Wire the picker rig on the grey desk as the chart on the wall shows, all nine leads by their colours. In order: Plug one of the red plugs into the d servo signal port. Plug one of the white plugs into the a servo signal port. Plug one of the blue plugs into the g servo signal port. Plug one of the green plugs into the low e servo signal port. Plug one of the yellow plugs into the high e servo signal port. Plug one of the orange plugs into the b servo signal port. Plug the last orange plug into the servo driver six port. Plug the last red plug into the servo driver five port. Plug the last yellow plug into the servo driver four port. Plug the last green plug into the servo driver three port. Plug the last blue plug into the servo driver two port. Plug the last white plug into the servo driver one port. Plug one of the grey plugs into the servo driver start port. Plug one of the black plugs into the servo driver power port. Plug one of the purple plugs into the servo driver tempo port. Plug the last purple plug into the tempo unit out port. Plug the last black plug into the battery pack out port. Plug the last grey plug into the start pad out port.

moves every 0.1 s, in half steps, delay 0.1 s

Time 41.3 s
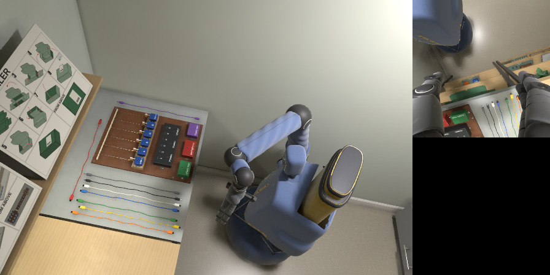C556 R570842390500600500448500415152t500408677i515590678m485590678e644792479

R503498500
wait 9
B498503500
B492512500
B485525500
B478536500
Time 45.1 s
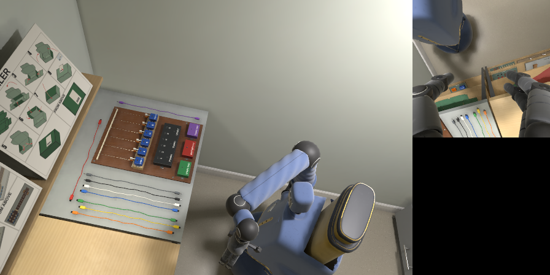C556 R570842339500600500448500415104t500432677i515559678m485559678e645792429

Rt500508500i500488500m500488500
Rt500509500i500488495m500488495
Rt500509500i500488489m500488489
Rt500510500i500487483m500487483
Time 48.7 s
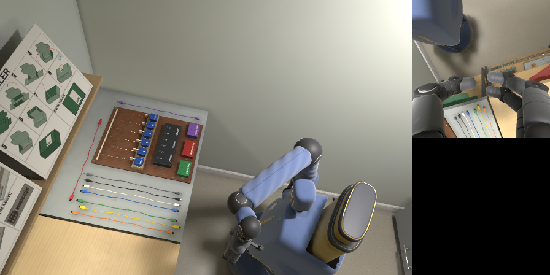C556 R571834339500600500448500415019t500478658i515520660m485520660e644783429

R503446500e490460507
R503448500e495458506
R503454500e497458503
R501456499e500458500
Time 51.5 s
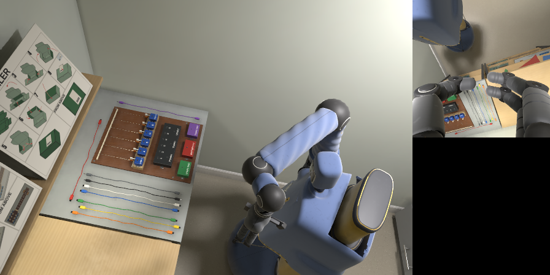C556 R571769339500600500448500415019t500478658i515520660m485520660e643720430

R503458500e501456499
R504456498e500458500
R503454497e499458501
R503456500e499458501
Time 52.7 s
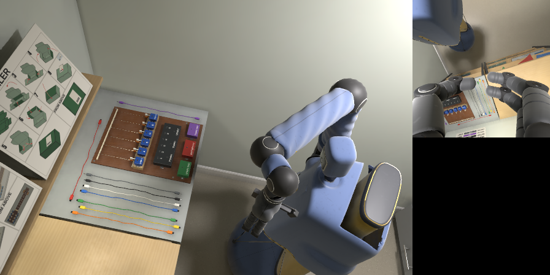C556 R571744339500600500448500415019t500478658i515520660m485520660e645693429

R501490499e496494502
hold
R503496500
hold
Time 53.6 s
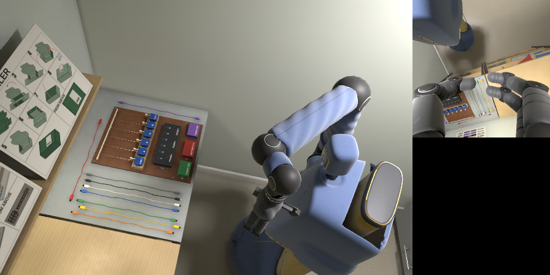C556 R571742339500600500448500415019t500478658i515520660m485520660e645692429

R503480500e499480501
R501474499e499474499
R501466499e499468499
R503460500e499462501
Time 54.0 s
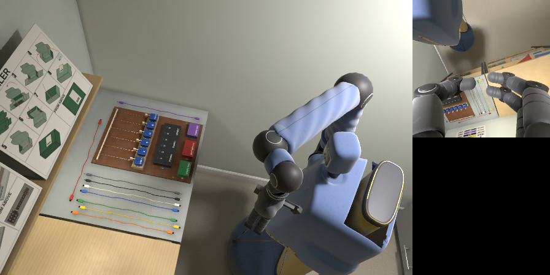C556 R571737339500600500448500415019t500478658i515520660m485520660e645687429

R503456500e497460503
R504450498e495460506
R504446498e489460509
R503450500e493458505
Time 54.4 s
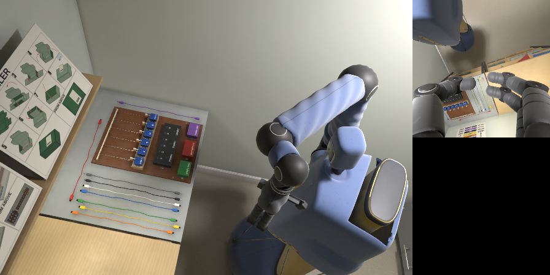C556 R571726339500600500448500415020t500478658i515520660m485520660e643678430

R503454500e499456501
R504454498e499458501
R504452498e497460503
R501458499e499460501
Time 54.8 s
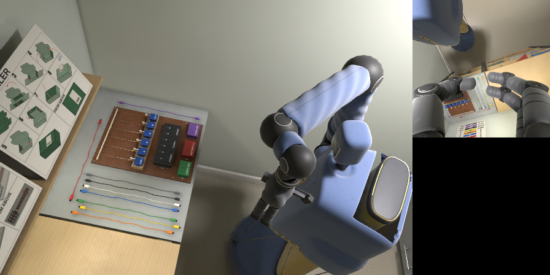C556 R571717339500600500448500415019t500478658i515520660m485520660e643669431

R501462499e500460497
R503458500e499458499
R504454498e499456501
R504452498e497458503
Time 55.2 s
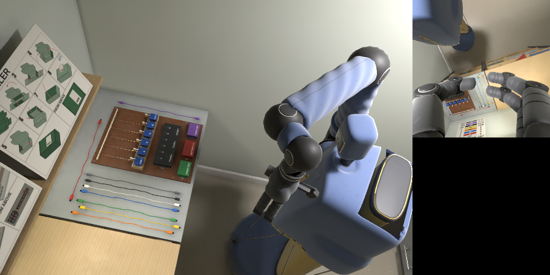C556 R571709339500600500448500415019t500478658i515520660m485520660e643662430

R503456500e499460501
R503458500e499460501
R503458500e500460500
R503458497e500460500
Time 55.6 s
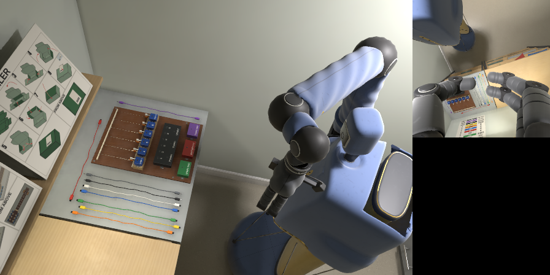C556 R571699339500600500448500415019t500478658i515520660m485520660e643651431

R504458498e497460500
R504458498e499458499
R503458500e501456499
R503456500e499458501
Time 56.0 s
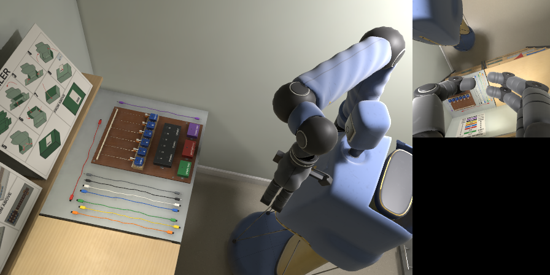C556 R571691339500600500448500415020t500478658i515520660m485520660e643642430

R503454500e497460503
R501456499e496460502
R501458499e499458499
R504456498e500458500
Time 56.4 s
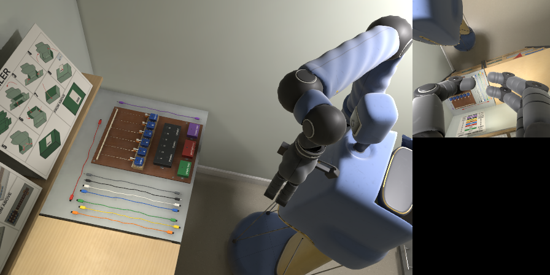C556 R570681339500600500448500415020t500478658i515520660m485520660e643634430

R504456498e500458500
R504456498e499458501
R503458500e500458500
R503456500e499458501
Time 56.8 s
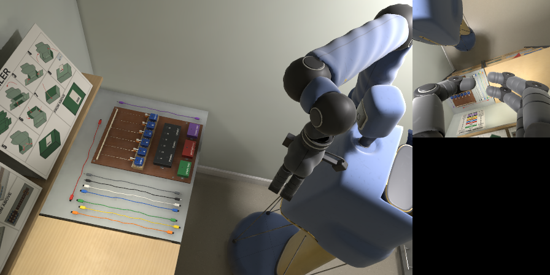C556 R571673339500600500448500415020t500478658i515520660m485520660e643624430

R504456498e497458500
R504456498e497458500
R503458500e500458500
R503456500e499458501
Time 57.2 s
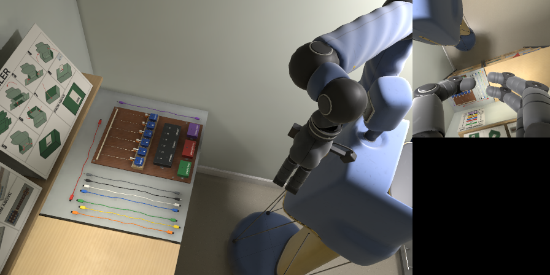C556 R571664339500600500448500415020t500478658i515520660m485520660e643615430

R504454498e499458501
R504456498e499458501
R504456498e497458500
R501456499e497458500
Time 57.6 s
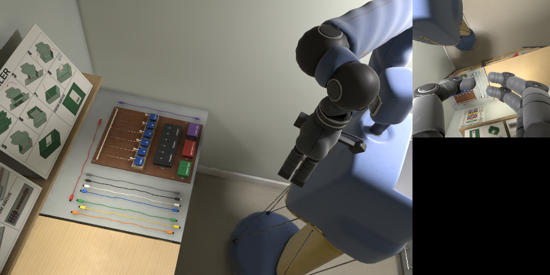C556 R571654339500600500448500415020t500478658i515520660m485520660e643606430

R501456499e500458500
R504460498e500458500
R504462498e504458496
R504468498e508456491
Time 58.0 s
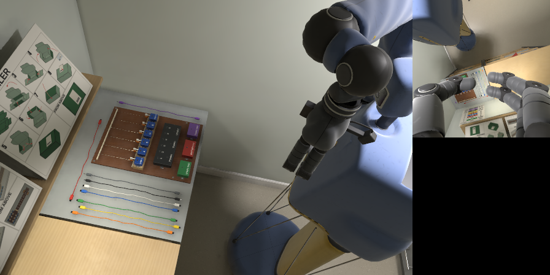C556 R570646339500600500448500415020t500478658i515520660m485520660e644597430

R504474498e505468494
R504482498e500480500
R503490500e494494503
Re497498503
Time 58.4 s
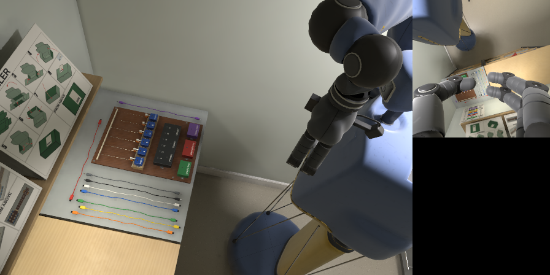C556 R571643339500600500448500415020t500478658i515520660m485520660e645593429

hold
hold
R504496498
R504488498e496492502
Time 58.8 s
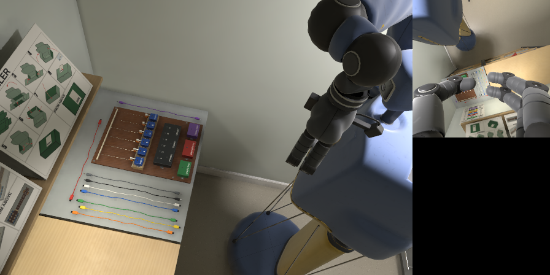C556 R571642339500600500448500415020t500478658i515520660m485520660e645592429

R504474498e496478502
R503460500e497464503
R503450500e493460507
R504446498e489460509
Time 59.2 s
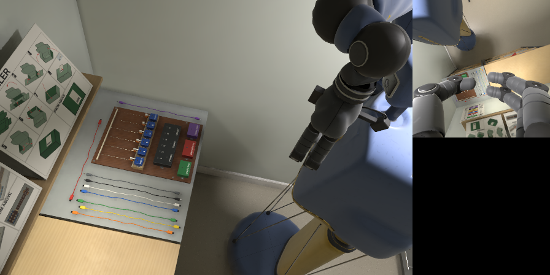C556 R571635339500600500448500415020t500478658i515520660m485520660e644586430

R504450498e493460505
R504456498e500458500
R504466498e507456493
R504480498e509468490
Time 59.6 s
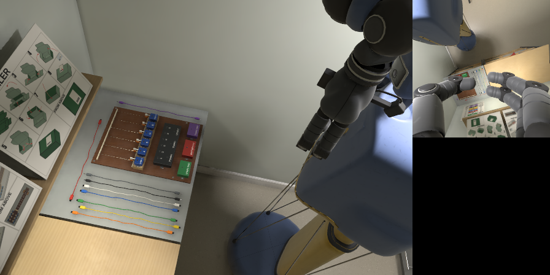C556 R571626339500600500448500415020t500478658i515520660m485520660e644577430

hold
hold
hold
hold
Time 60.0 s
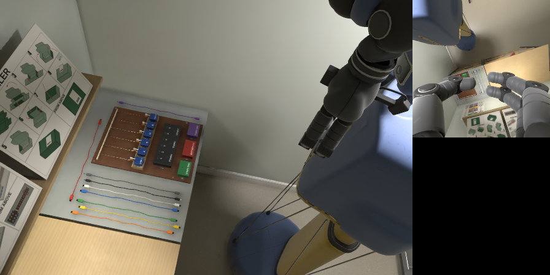C556 R571625339500600500448500415020t500478658i515520660m485520660e645575429

hold
B503502506
B511504518
B520506532
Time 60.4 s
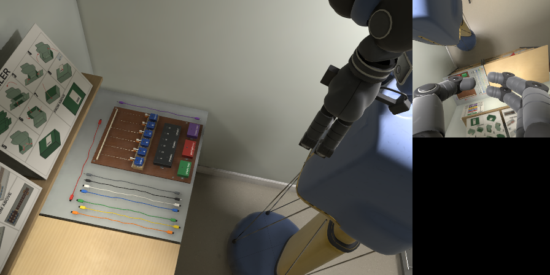C556 R571625337500600500450500414020t500478658i515520660m485520660e642575429

B529509545
B536513557
B542515566
B545516572
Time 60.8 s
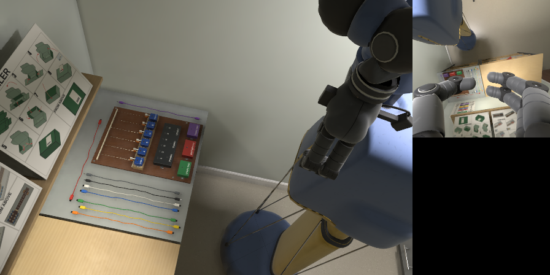C556 R566625325500600500464500407020t500478658i515520660m485520660e622575425

B547517575
B547517575
B544516571
B540514563
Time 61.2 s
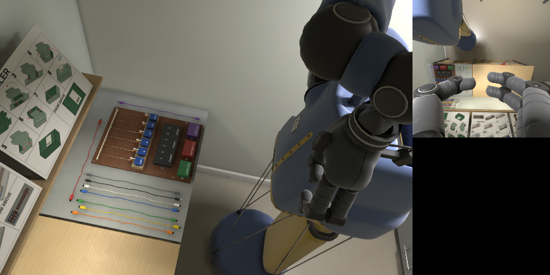C556 R563625305500600500485500401020t500478658i515520660m485520660e597575416

B534512553
B526509541
B518506527
B509502513
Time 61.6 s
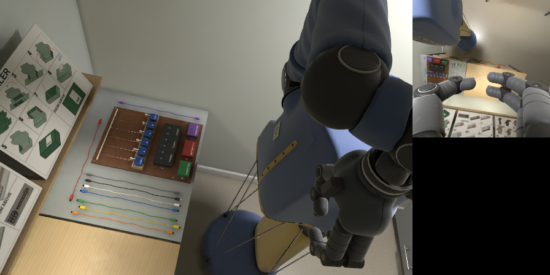C556 R563625293500600500498500400020t500478658i515520660m485520660e583575409

hold
hold
hold
hold
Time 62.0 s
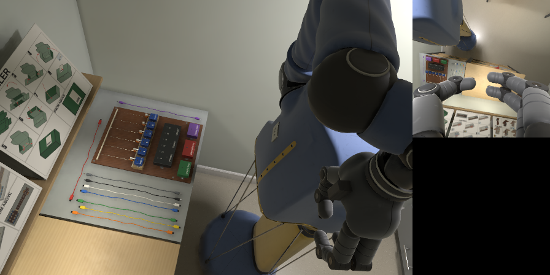C556 R565625294500600500498500400020t500478658i515520660m485520660e582575408

hold
hold
hold
hold
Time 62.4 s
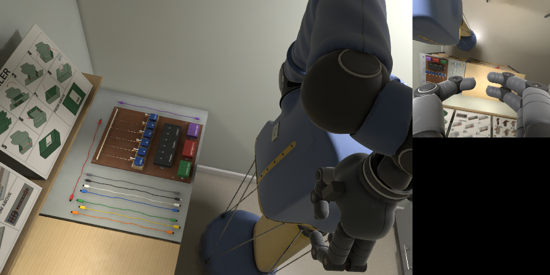C556 R563625293500600500498500400020t500478658i515520660m485520660e581575408

hold
hold
R487500496498498490500
R483502495500498489500
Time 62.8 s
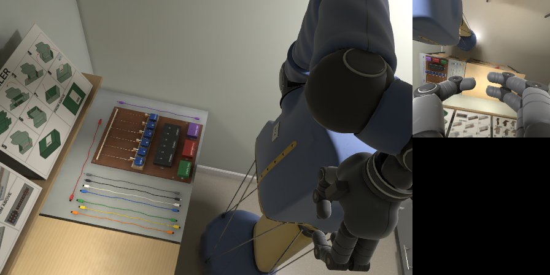C556 R563625293502600499499499400020t500478658i515520660m485520660e578576408

hold
hold
hold
R513496501500500500500
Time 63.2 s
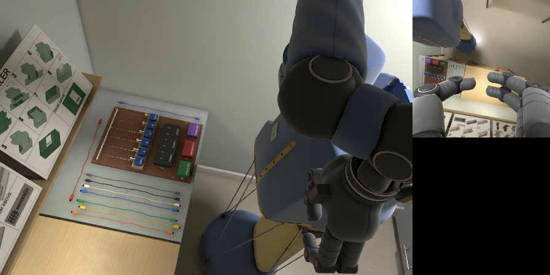C556 R561626293505600500499500400020t500478658i515520660m485520660e574577408

hold
hold
hold
hold
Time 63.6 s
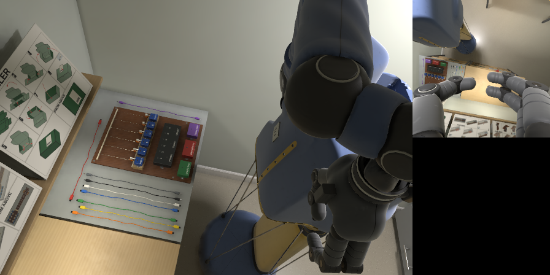C556 R561625293505600500499500400020t500478658i515520660m485520660e574577409

R501500501
hold
R504498501
hold
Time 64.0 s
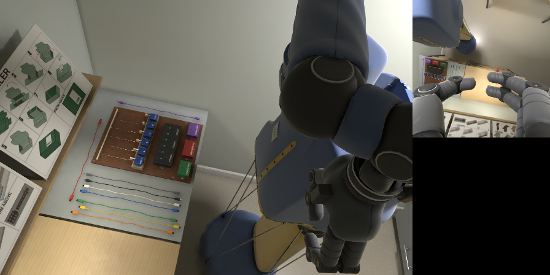C556 R561626293505600500499500400020t500478658i515520660m485520660e574577409

hold
hold
R498498490497500489500e468508506
R494498486492498476500e430518511
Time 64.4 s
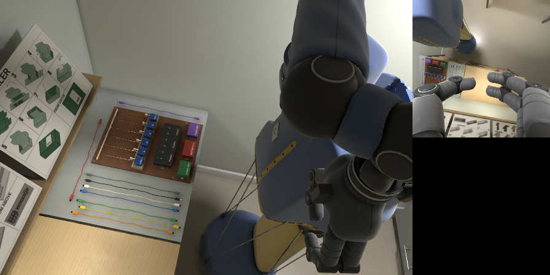C556 R561626292508600499499499400020t500478658i515520660m485520660e571578409

R475510512489496465500e394526535
R458526546488496457500e375530564
R452534567488498451500
R454536577489498449500
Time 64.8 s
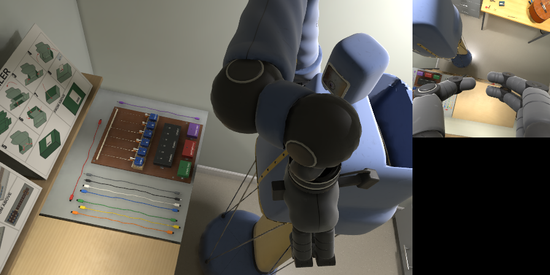C556 R553630298537593492500491400020t500478658i515520660m485520660e547584420

R462534574494498451500e354570596
R469534564497500453500e354584591
R471532558497500456500
R471534552497498459500
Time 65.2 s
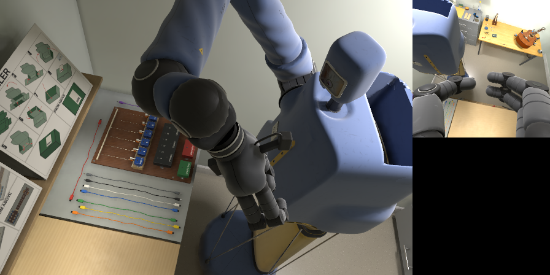C556 R546637313565575488497487401020t500478658i515520660m485520660e519599439

R469534551498498460500
R469534551500500459500
R471532552501500460500
R472532551501498463500
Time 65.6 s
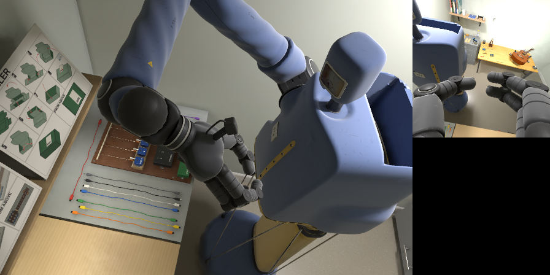C556 R539644324584553488493488401020t500478658i515520660m485520660e496622451

R474532549501496463500
R475532548501496463500
R475532545503498465500
R476532543504498466500
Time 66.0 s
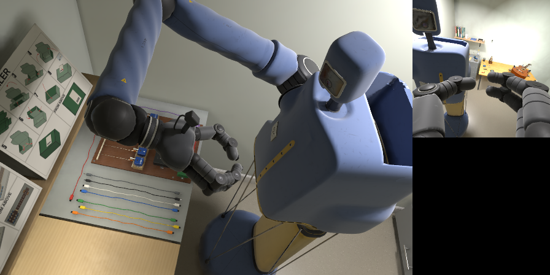C556 R533650335595530489492490401020t500478658i515520660m485520660e480651460

R476532543504496466500
R476532543504494466500
R476532543504494466500
R478532542506494467500
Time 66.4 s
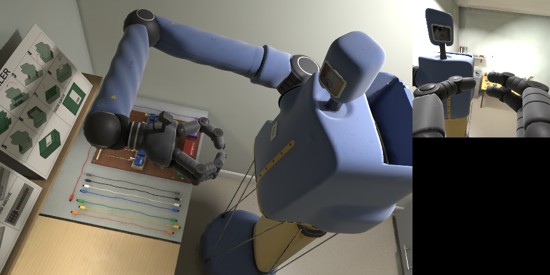C556 R527657346600506492493495400020t500478658i515520660m485520660e471685466

R478532542504494469500
R478532542504494469500
R480532542504494469500
R480534542504492469500
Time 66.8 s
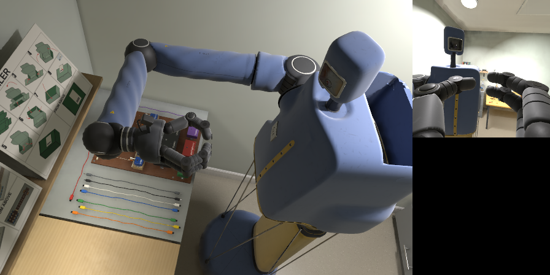C556 R521663356599483496496500400020t500478658i515520660m485520660e470717470

R478534542504492469500
R478534542504492469500
R478534542504490469500
R478536545503490467500
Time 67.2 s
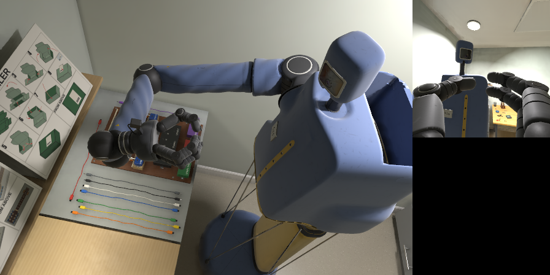C556 R515670366592462500501504400020t500478658i515520660m485520660e477750472

R478536545503490467500
R476536546503488467500
R476538546503488467500
R475542548503488467500
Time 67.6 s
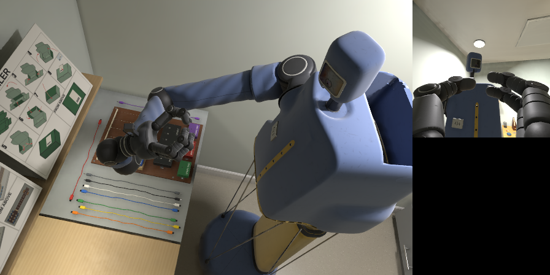C556 R509678376581441504509505401020t500478658i515520660m485520660e491780471

R474542549501486466500
R472544551501484466500
R472546553500484465500
R471548555500484462500
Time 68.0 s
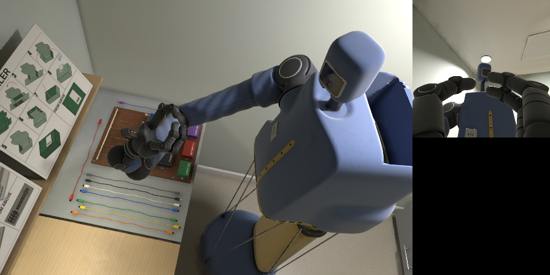C556 R502687389563423510520503402020t500478658i515520660m485520660e512806469

R468552558498482460500
R466556564498480460500
R463560567497480459500
R459566571495478455500
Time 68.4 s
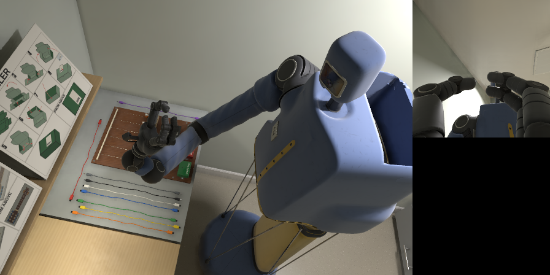C556 R494699403537409517532496405020t500478658i515520660m485520660e538826468

R456570574492476452500
R458572575490476452500
R456574574488478454500
R455574573485478454500
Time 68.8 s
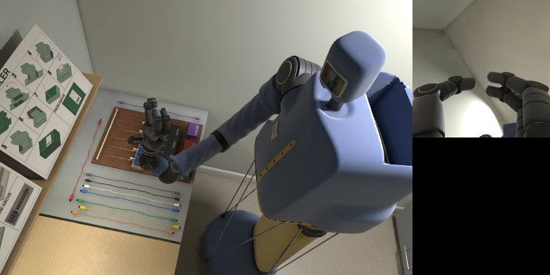C556 R485712418506403524542480412020t500478658i515520660m485520660e559836468

R453574574484478455500
R455574573484478455500
R455576570481480455500e587516515
R455576570481482455500
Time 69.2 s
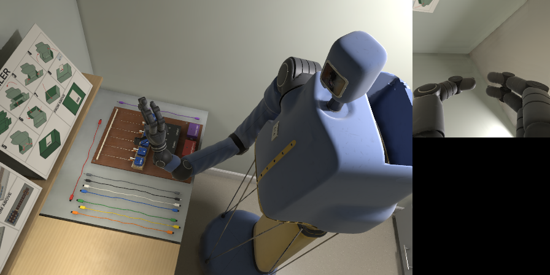C556 R472731436467411533545455423020t500478658i515520660m485520660e587843471

R453576568480484457500
R453574568478486456500
R453576566477486457500
R454576564477486457500
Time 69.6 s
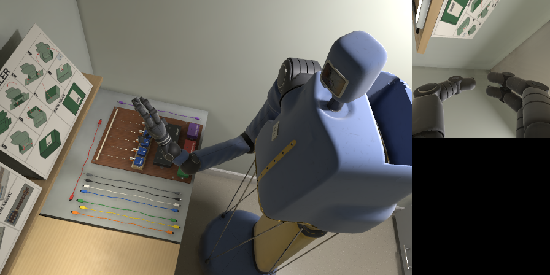C556 R461748452439431539536432436020t500478658i515520660m485520660e601844474

R453578566476488456500
R453578566476490456500e519498515
R453578563476492456500e508498515
R451578561476494456500e498496514
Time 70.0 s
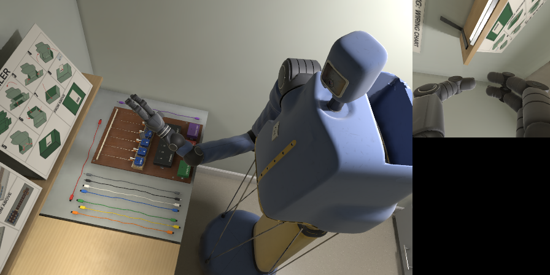C556 R452764465421456543519416449020t500478658i515520660m485520660e606844477

R450578560476494456500
R450578560474494457500
R450578560476496456500
R450578557477496454500
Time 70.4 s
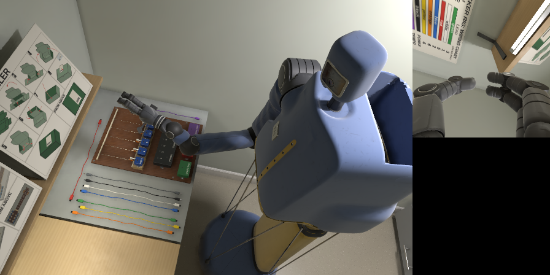C556 R439785481411494544490406467020t500478658i515520660m485520660e604843481

R451576553477498457500
R457566547479498461500
R466554537483498468500e454492520
R477536525489498476500
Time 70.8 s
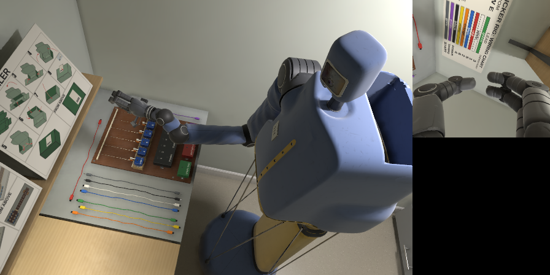C556 R430801491412524542465408480020t500478658i515520660m485520660e595842484

R489522515494500483500
R496506504497500492500
hold
hold
